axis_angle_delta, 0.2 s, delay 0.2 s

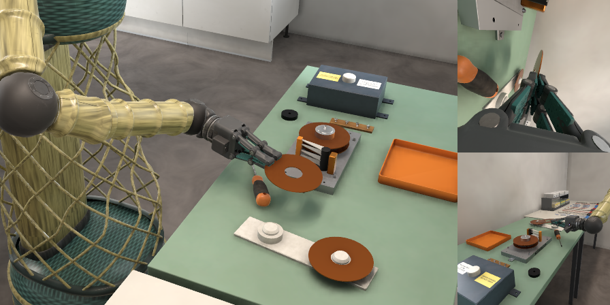R 719 -233 921, 96 -24 -11, 11 -4 99, 2. Camera 1088 -1362 1701, -32 78 -54, 92 40 3

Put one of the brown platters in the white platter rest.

position: 0.2 -9.7 -3.7; rotation: 0.04 0.17 -0.98 7.4; gripper: 0.0
